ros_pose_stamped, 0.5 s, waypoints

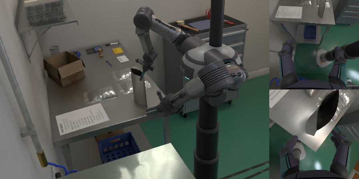R 183 -399 1148, 10 -52 -85, -67 -67 32, 69, tips 0 -40 97, 8 40 97, -8 40 97. L 272 52 1217, -1 -77 -64, -100 2 -1, 83, tips 0 50 96, 8 -49 97, -8 -49 97. Camera 605 946 1900, -22 -83 -52, -94 31 -10
right_pose: {position: {x: 0.1825, y: -0.3986, z: 1.1483}, orientation: {x: 0.901, y: -0.335, z: 0.145, w: 0.234}}
right_gripper: {position: 0.0690}
right_thumb: {thumb_x: 0.0000, thumb_y: -0.0404, thumb_z: 0.0965}
right_index: {index_x: 0.0076, index_y: 0.0399, index_z: 0.0970}
right_middle: {middle_x: -0.0076, middle_y: 0.0399, middle_z: 0.0970}
left_pose: {position: {x: 0.2725, y: 0.0524, z: 1.2169}, orientation: {x: 0.631, y: -0.648, z: 0.303, w: 0.300}}
left_gripper: {position: 0.0832}
left_thumb: {thumb_x: 0.0000, thumb_y: 0.0500, thumb_z: 0.0960}
left_index: {index_x: 0.0076, index_y: -0.0494, index_z: 0.0967}
left_middle: {middle_x: -0.0076, middle_y: -0.0494, middle_z: 0.0967}

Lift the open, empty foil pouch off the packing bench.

right_pose: {position: {x: 0.1754, y: -0.4166, z: 1.1551}, orientation: {x: 0.746, y: -0.575, z: 0.253, w: 0.222}}
right_gripper: {position: 0.0612}
right_thumb: {thumb_x: 0.0000, thumb_y: -0.0356, thumb_z: 0.0967}
right_index: {index_x: 0.0076, index_y: 0.0351, index_z: 0.0970}
right_middle: {middle_x: -0.0076, middle_y: 0.0351, middle_z: 0.0970}
left_pose: {position: {x: 0.2722, y: 0.0523, z: 1.2172}, orientation: {x: 0.631, y: -0.648, z: 0.303, w: 0.300}}
